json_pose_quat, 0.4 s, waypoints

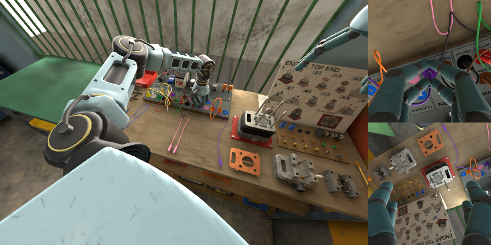R 546 -26 1227, 0 0 -100, 0 100 0, 112, tips 19 -66 131, 19 66 131, -19 66 131, -19 -66 131. L 537 334 886, -5 -2 -100, -10 99 -1, 0, tips 19 5 131, 19 -6 131, -19 -7 131, -19 7 131. Base. Head 43 54. Camera 107 50 1398, 43 40 -81, 68 -74 0
{"right": {"position": [0.546, -0.026, 1.227], "rotation": [0.000, 0.000, -1.000, 0.001], "gripper": 0.112, "thumb": [0.019, -0.066, 0.131], "index": [0.019, 0.066, 0.131], "middle": [-0.019, 0.066, 0.131], "ring": [-0.019, -0.066, 0.131]}, "left": {"position": [0.537, 0.334, 0.886], "rotation": [0.027, 0.050, -0.998, 0.007], "gripper": 0.000, "thumb": [0.019, 0.005, 0.131], "index": [0.019, -0.006, 0.131], "middle": [-0.019, -0.007, 0.131], "ring": [-0.019, 0.007, 0.131]}, "base": [0.000, 0.000, 0.000], "head": [0.744, 0.938]}

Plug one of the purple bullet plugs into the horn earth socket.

{"right": {"position": [0.547, -0.026, 1.226], "rotation": [0.001, 0.000, -1.000, 0.001]}, "left": {"position": [0.535, 0.335, 0.870], "rotation": [0.051, 0.050, -0.997, 0.005], "thumb": [0.019, 0.002, 0.129], "index": [0.019, -0.001, 0.128], "middle": [-0.019, 0.001, 0.128], "ring": [-0.019, 0.000, 0.128]}}
